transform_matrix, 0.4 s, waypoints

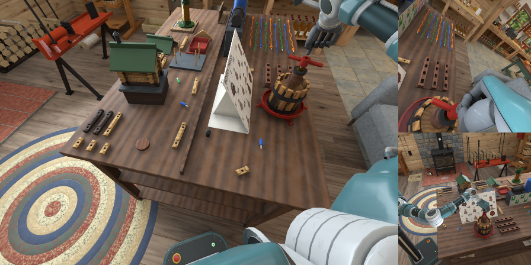R 575 -589 302, 0 -3 -100, 55 -83 2, 0, tips 30 52 85, 17 50 125, 6 44 81, -10 41 75, -24 39 70. Base. Camera 123 -27 631, 55 -17 -82, -29 -96 0
matrix: 0.833 0.554 0.001 0.575 0.553 -0.833 -0.028 -0.589 -0.014 0.024 -1.000 0.302; gripper: 0.000; thumb: 0.030 0.052 0.085; index: 0.017 0.050 0.125; middle: 0.006 0.044 0.081; ring: -0.010 0.041 0.075; little: -0.024 0.039 0.070
base: 0.000 0.000 0.000

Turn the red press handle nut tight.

matrix: 0.833 0.554 0.001 0.578 0.553 -0.832 -0.028 -0.602 -0.015 0.024 -1.000 0.302; thumb: 0.021 0.044 0.081; index: 0.017 0.048 0.125; middle: 0.006 0.044 0.075; ring: -0.010 0.040 0.067; little: -0.022 0.038 0.060
base: 0.000 0.000 0.001
